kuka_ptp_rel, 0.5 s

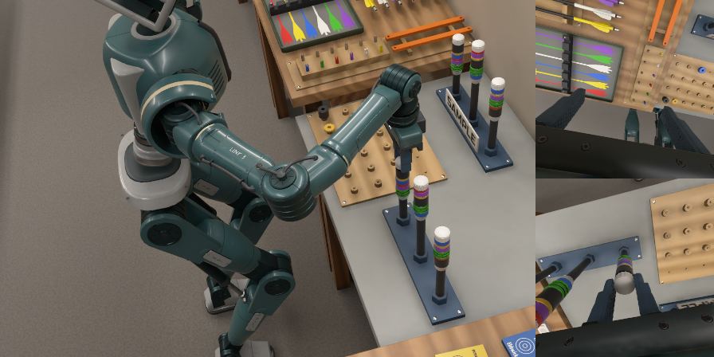R joints 93 63 -83 97 -87 99 -147, 465 -348 991, 0 0 -100, -1 100 0, 28. L joints 136 38 -123 69 -57 101 -156, 507 303 1176, 0 0 -100, 0 -100 0, 110. Torso joints 362. Base. Camera 139 -1327 2049, 3 70 -72, 97 -20 -16

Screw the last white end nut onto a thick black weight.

R: PTP_REL {A1 -1.09, A2 0.12, A3 1.18, A4 -0.17, A5 -0.57, A6 0.20, A7 53.09}
R: GRIP(15.3)
L: PTP_REL {A1 -0.05, A2 -0.08, A3 0.00, A4 -0.10, A5 0.01, A6 0.01, A7 -0.02}
